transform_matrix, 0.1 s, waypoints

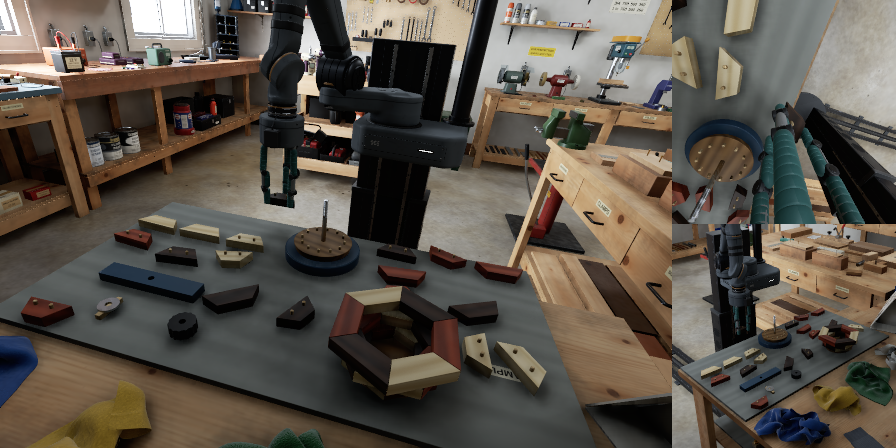R 331 -208 96, 0 -1 -100, -38 -92 1, 52. Base. Camera 1057 161 459, -85 -26 -47, -33 94 8
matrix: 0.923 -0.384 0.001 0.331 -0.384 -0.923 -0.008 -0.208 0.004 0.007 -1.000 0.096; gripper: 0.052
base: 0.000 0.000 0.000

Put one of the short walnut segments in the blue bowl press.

matrix: 1.000 0.027 -0.001 0.317 0.027 -1.000 0.000 -0.123 -0.001 0.000 -1.000 0.096; gripper: 0.043
